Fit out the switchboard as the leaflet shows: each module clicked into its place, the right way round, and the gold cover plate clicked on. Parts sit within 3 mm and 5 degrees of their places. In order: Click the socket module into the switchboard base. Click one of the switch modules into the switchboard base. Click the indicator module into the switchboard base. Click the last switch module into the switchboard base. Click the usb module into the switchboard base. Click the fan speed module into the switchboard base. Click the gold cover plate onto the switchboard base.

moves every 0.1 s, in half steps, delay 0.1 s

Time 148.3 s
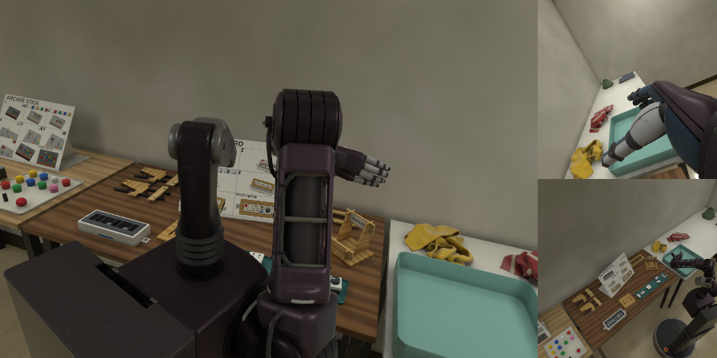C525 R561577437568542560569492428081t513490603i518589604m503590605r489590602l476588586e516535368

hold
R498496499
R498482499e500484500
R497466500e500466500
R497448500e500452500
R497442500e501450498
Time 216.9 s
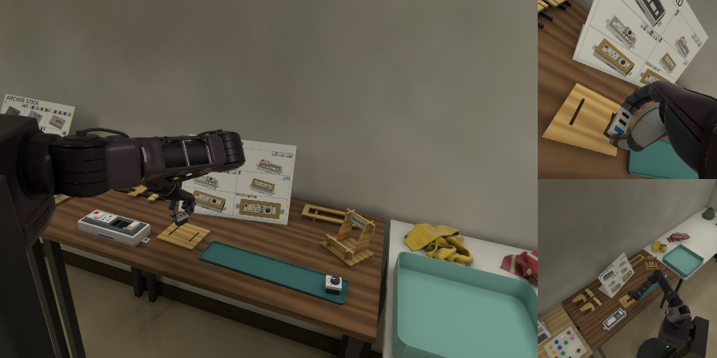C525 R437655494501600500556500583039t513513604i520564605m505565605r491535547l482535543e477579447

R356500525499466502500e405496563
R354498521502470501500e395492560
R354498516500478500500e380486556
R361500509500486500500e382492545
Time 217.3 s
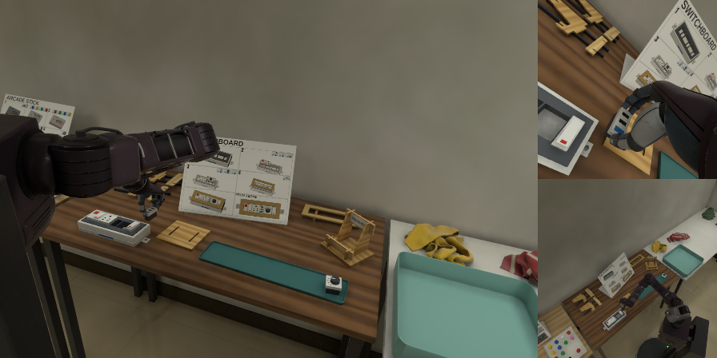C525 R410655499500600500536500593039t513513604i520564605m505565605r491535547l482535543e459579459

R375502504e382488535
R407508499502500501500e408496520
R440512499e433502511
R471512498
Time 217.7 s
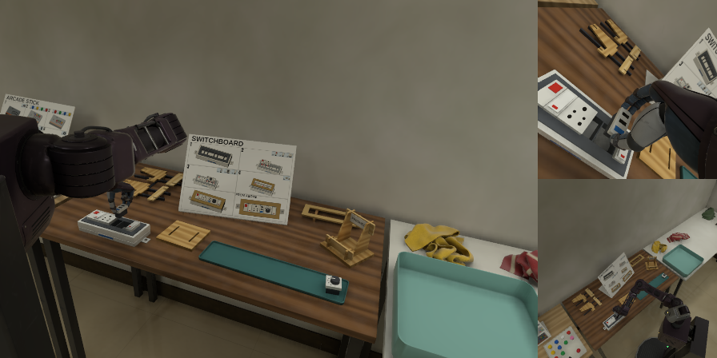C525 R388656500500600499530500595039t513513604i520564605m505565605r491535547l482535543e437577466

R490508497
R497502498
hold
hold
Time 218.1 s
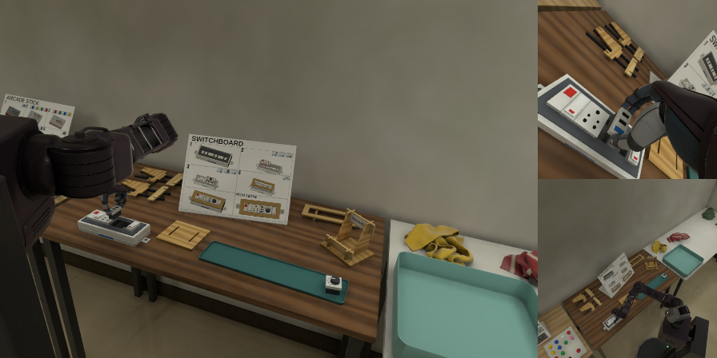C525 R383658500500600500531500595039t513513604i520564605m505565605r491535547l482535543e433578467

R500508497500500503500
R501518496502502504500
R502522497
R500520497
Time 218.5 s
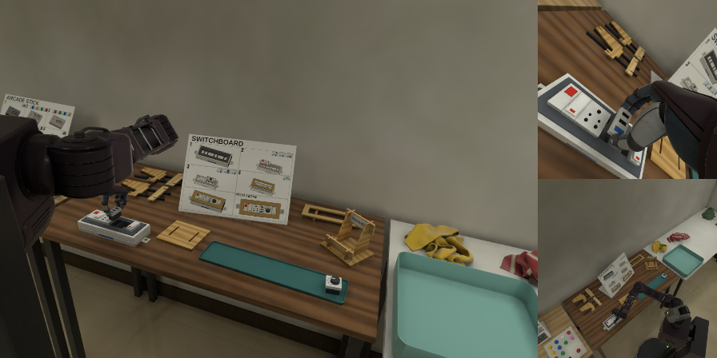C525 R383659500499600500531500595039t513513604i520564605m505565605r491535547l482535543e433579467

R498516499
R497514498
R498512499
R500510497
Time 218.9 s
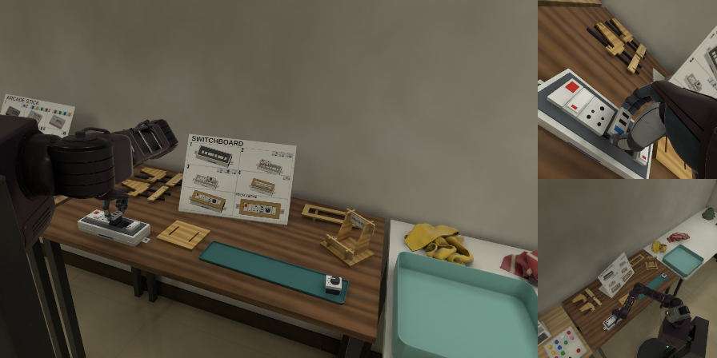C525 R383663500498600501531500595039t513513604i520564605m505565605r491535547l482535543e433582466

R500506497
hold
hold
hold
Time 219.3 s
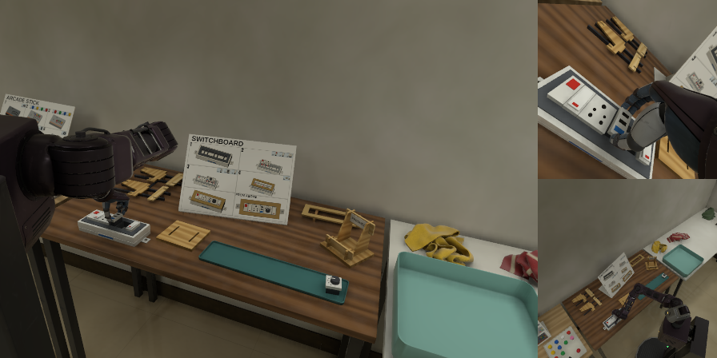C525 R383665500498600501531500595039t513513604i520564605m505565605r491535547l482535543e433583466

R497506498
R497514498
R498520499
R498524499
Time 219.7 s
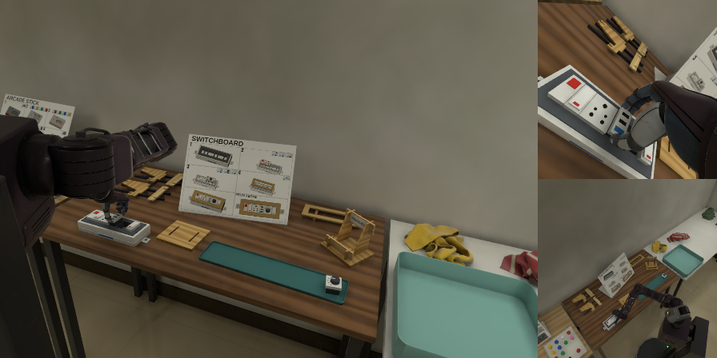C525 R383666500498600501531500595039t513513604i520564605m505565605r491535547l482535543e432584466

R498526499
R497524498
R498522496
R497524498e491506498
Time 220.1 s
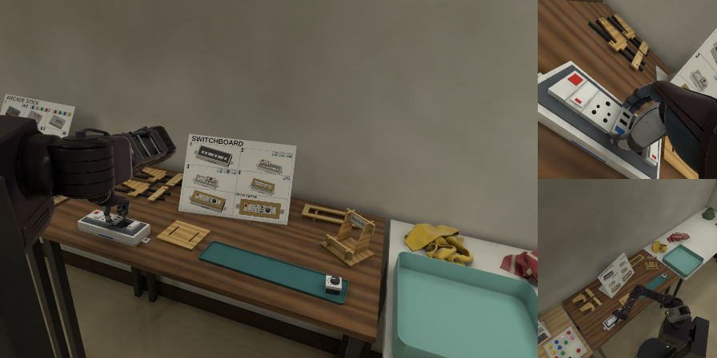C525 R383668500498600502531499595039t513513604i520564605m505564605r491535547l482535543e432586465

Re491504498
hold
hold
hold
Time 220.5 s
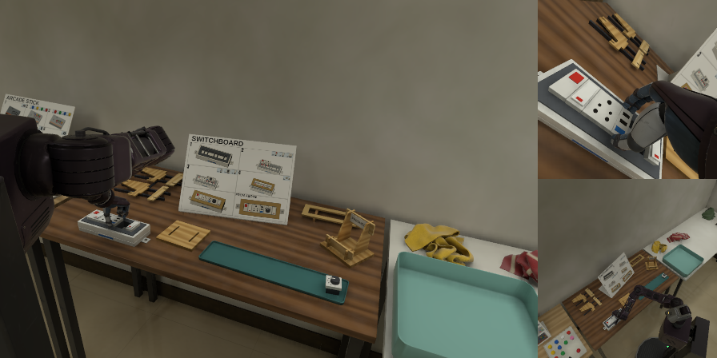C525 R383669500498600502532499595039t512512604i520564605m505564605r491535547l482535543e431586465

R498508499t501519496i499490498m500491498r500501500
R498502499t500507500i500497500m500497500r500501500
R498498499t500499500i500501500m500501500r500499500
R497494498t500497500i500503500m500503500r500499500
R498494496t500496500i500505500m500505500
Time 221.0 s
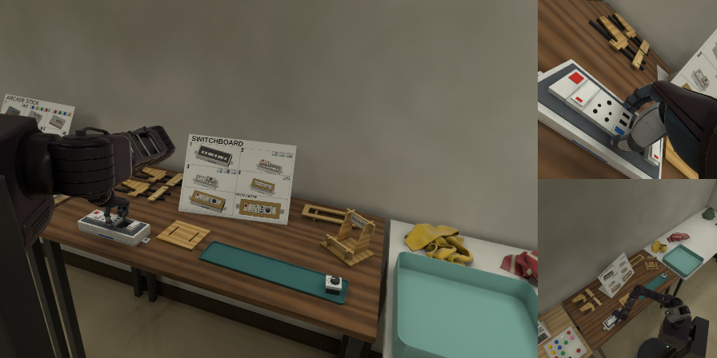C525 R383669500498600501531500595042t512511604i520565606m505565605r491536547l482535543e431586465

R498490496t500491500i500510500m500510500r500500503l500499501
R500480497t500494500i500508500m500507500r500499503l500499504
R502468497i500504500r500499506
R528460494500502500500t501500500l501499505
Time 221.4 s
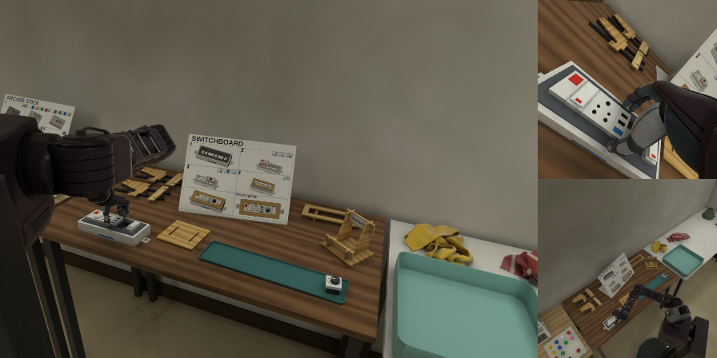C525 R383667500498600501531500595058t512503604i520574606m505574605r492534549l482534544e432585466

R560458488500504500500r500500502e562462498
R599468480498510499500t500501500r500500502l500500503e590462489
R625480476498514499500t500499500i500502500m500502500e603468479
R640490470498522499500r500500502l500500501e611476467
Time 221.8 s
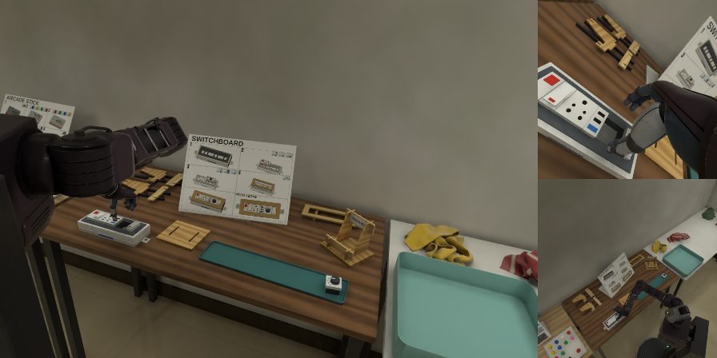C525 R390661499498600501533499594059t513503604i520575606m505574605r492534553l482533549e442579465

R641494468500526500500e609484458
R641494465500532500500e605488450
R641496462500536497500e600490443
R638498463498538499500e589490440
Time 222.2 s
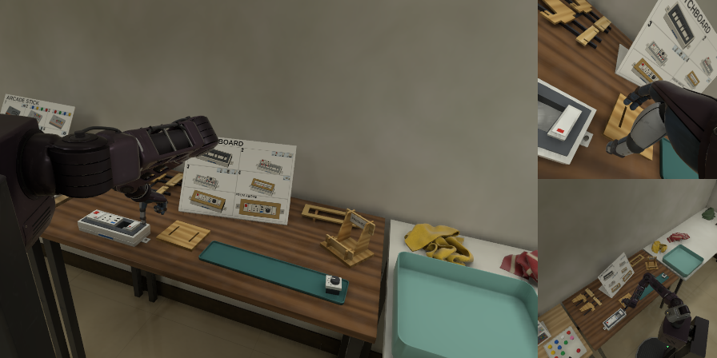C525 R420659493498600501548500587061t513503604i520577606m505576605r492534555l482533550e463575458

R639500464498540499500e588492432
R639500464498540499500e581492429
R639500461500542497500e576490425
R639498461500542497500e570492420
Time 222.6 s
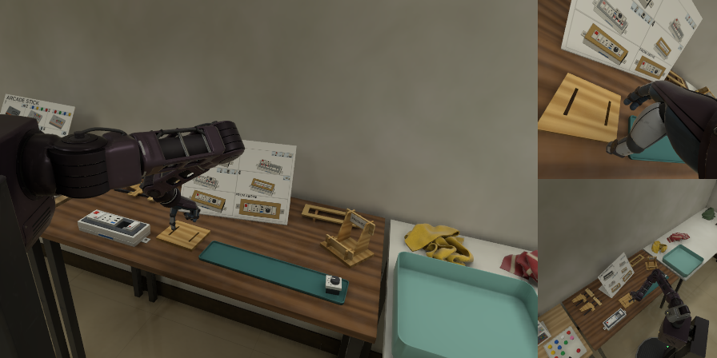C525 R446658487498600501569501573062t513502604i520577606m505576605r492534555l482533550e479573446

R635498460500540500500e563498415
R637498460500540500500e557506410
R638500456498542499500
R638500456500542497500
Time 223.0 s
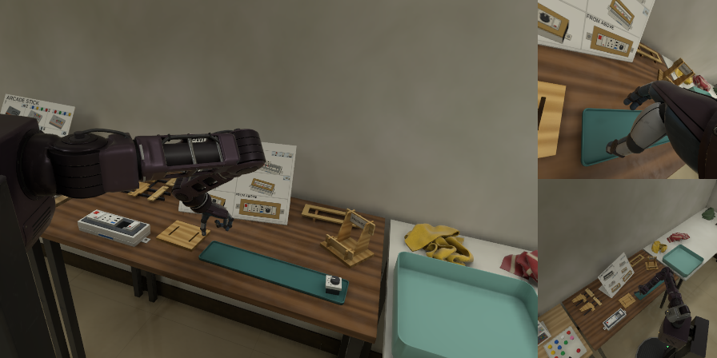C525 R469658481499600501584501555062t513502604i520577606m505576605r492534555l482533550e492573430

R636500456500540497500
R634498455501540498500
R635498453500540500500
R635498450498540499500
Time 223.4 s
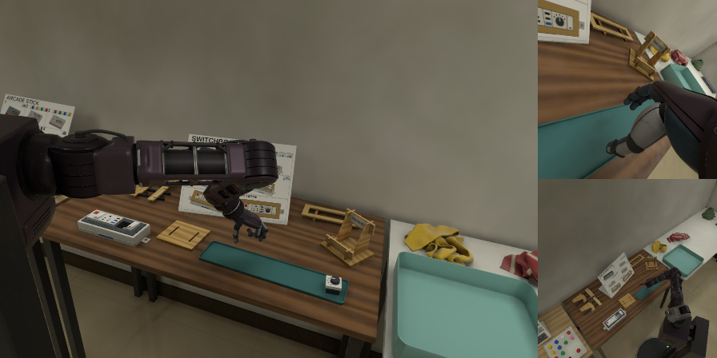C525 R496659472500600501595500531062t513502604i520577606m505576605r492534555l482533550e498573416

R636500449498540499500
R633500449500538497500
R633500449501534498500
R633500449501528498500
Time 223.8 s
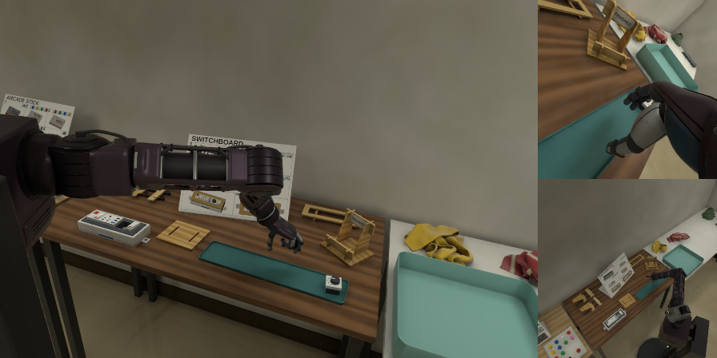C525 R525659462499600500600501502062t513502604i520577606m505576605r492534555l482533550e501572408

R632502448498524499500
R619504451498516499500
R599508458
R566512470
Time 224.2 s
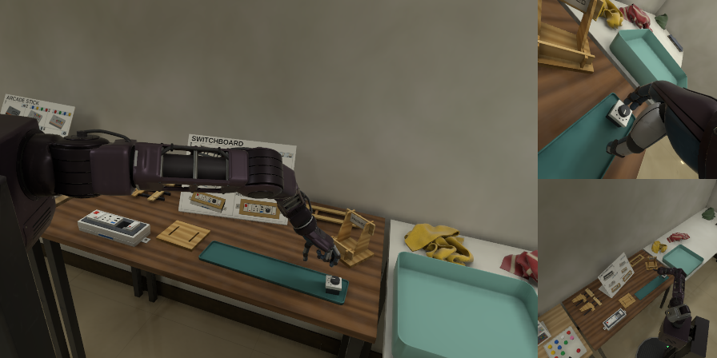C525 R550659452499600500599501485062t513502604i520577606m505576605r492534555l482533550e501573408

R539516482
R513512493
R501506498
hold
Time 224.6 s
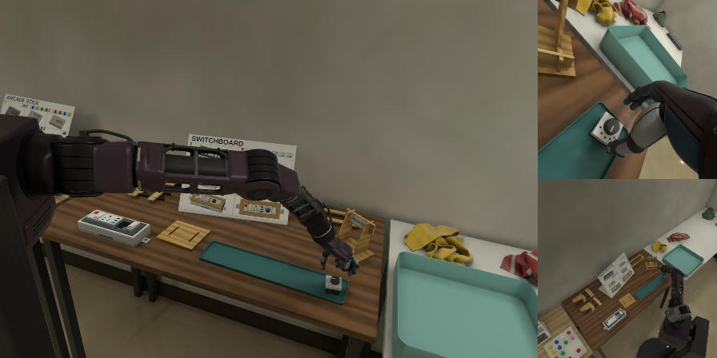C525 R560662448500600500599500485062t513502604i520577606m505576605r492534555l482533550e499576412

hold
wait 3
R496500499
hold
R496498499
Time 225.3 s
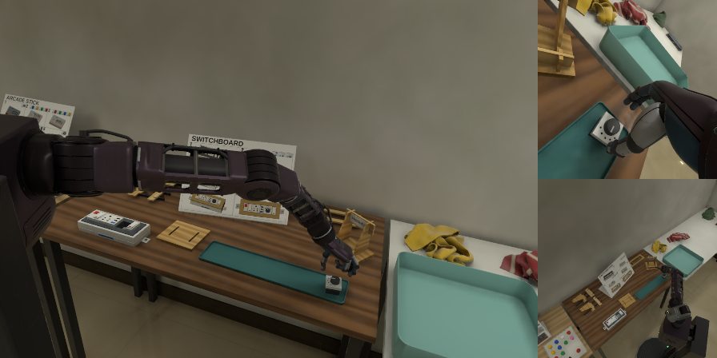C525 R560663448500600500599500485062t513502604i520577606m505576605r492534555l482533550e499577413

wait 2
R496498499
R496506499t500504500m500498500
R497520498500502500500t500511500i499496500m500495500r500500499l500500499
R497532498t500504500i500499500m500498500r500500499l501500500e490532520
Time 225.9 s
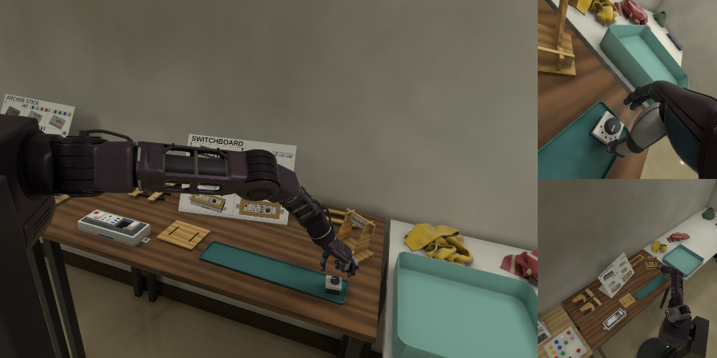C525 R560663448500600500599500485061t513503604i520577606m505576605r492534555l482533550e499577413

R497538498t500497500i500499500m500501500r500500501
R495536496m500502500r500500501
R497528498
R496518499t500505500i500496500m500495500
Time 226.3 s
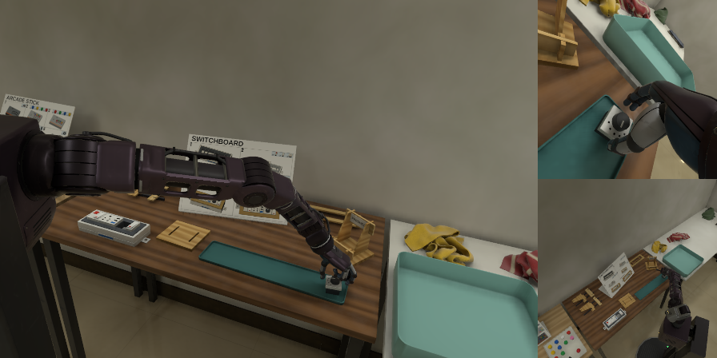C525 R560671448500600500599500484058t513505605i520575606m505575605r492534556l483533550e497583416

Rt500505500
R496502499t500505500i500496500m500495500
Rt500504500i500496500m500495500
Rt500504500i500496500m500495500
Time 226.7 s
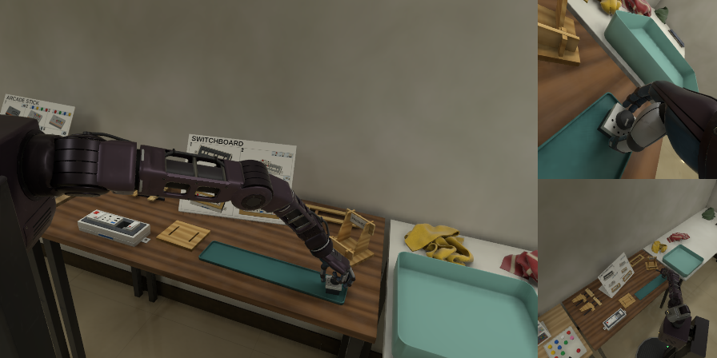C525 R560673448500600500599500484048t513509605i520570606m505569605r492534556l483533550e496585418

Rt500504500i500496500m500495500
Rt500499500i500495500m500500501
Ri500495500m500501500
Rt500504499i500498499m500498499
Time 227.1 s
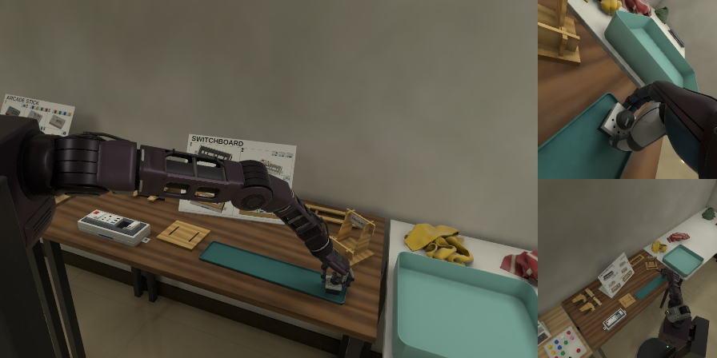C525 R560673448500600500599500484044t513510605i520566606m505567606r492534556l483533550e496585418

Rt501515498i499496499m500493498r500500498l500500499
Rt502524495i499491498m500489497l500500498
Rt502525495i499488498m500488497r500500497
Ri499487498m499487497l500500498
R497496498r500500498l501500498
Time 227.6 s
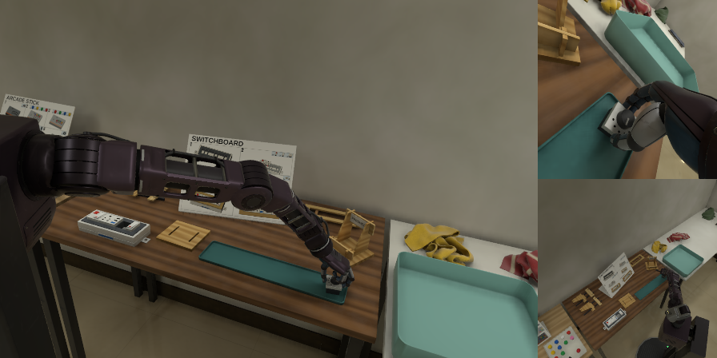C525 R560673448500600500599500484040t513513604i520565605m506565605r492534553l482533548e496585418

Rt502525494r500500498
Rr500500498l500500498
R496496499
Rt501525494r500500498l500500498
hold
R496496499
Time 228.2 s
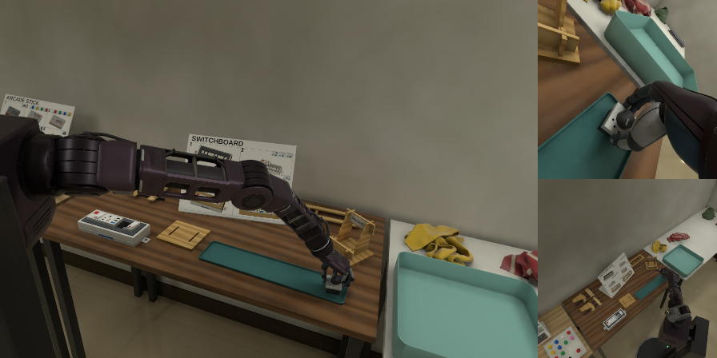C525 R560673448500600500599500484040t513513604i520565605m505565605r492533550l482533545e496585418

R496482499r500501498l500501499
R494466501
R488440503501494498500
R473426512500486500500
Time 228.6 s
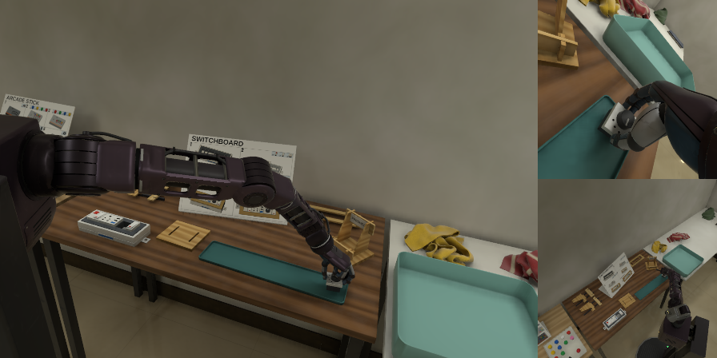C525 R560669448500600500599500484040t513513604i520565605m505565605r492534548l482534544e497583416

R442428529500468500500
R414442545500450500500r499501499l500501499
R395456553500436500500
R387464551500430500500
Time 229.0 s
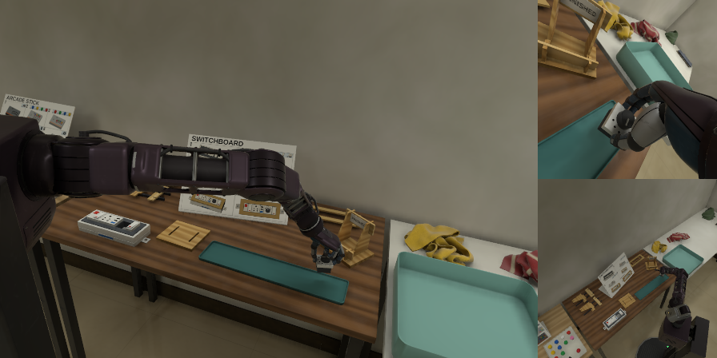C525 R549657454501600500600499507039t513513604i520565605m505565605r491535547l482535543e501572404

R381472539500428503500
R379476525500428503500
R379480515500428503500
R380482511499428502500
